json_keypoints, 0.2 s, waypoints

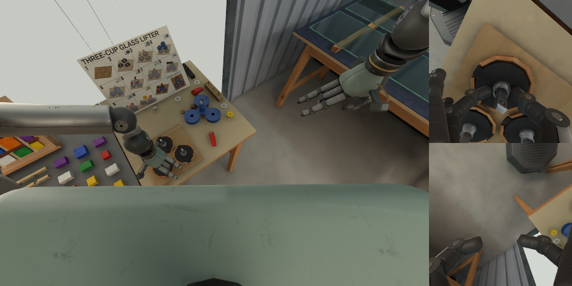R 410 -360 330, 0 0 -100, 0 100 0, 45, tips 0 -32 129, 23 101 131, 0 31 130, -23 101 131. L 332 229 39, -2 -4 -100, 42 91 -5, 27, tips 0 24 145, 23 -82 144, 0 -21 146, -23 -78 145. Base. Camera 115 -1 725, 42 0 -91, -1 -100 0
{"right": {"points": [410.7, -360.2, 450.4, 410.4, -392.6, 330.4, 410.4, -327.5, 330.4], "thumb": [0.0, -32.3, 129.1], "index": [23.0, 100.6, 131.0], "middle": [0.0, 30.5, 130.5], "ring": [-23.0, 100.6, 131.0]}, "left": {"points": [334.6, 234.1, 158.4, 341.8, 250.1, 37.4, 322.1, 207.6, 39.7], "thumb": [0.0, 23.7, 144.6], "index": [23.0, -82.2, 143.7], "middle": [0.0, -20.9, 145.9], "ring": [-23.0, -77.6, 145.1]}, "base": [0.0, 0.0, 0.000]}

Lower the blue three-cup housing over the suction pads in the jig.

{"right": {"points": [410.6, -359.5, 450.6, 410.5, -391.5, 330.5, 410.6, -327.4, 330.6], "thumb": [0.0, -31.9, 129.0], "index": [23.0, 103.6, 128.1], "middle": [0.0, 30.7, 130.0], "ring": [-23.0, 103.6, 128.1]}, "left": {"points": [334.8, 234.1, 159.6, 341.9, 250.7, 38.6, 322.0, 206.7, 41.0], "thumb": [0.0, 24.7, 144.5], "index": [23.0, -95.3, 135.0], "middle": [0.0, -22.9, 145.9], "ring": [-23.0, -92.1, 136.9]}, "base": [0.1, 0.2, 0.000]}
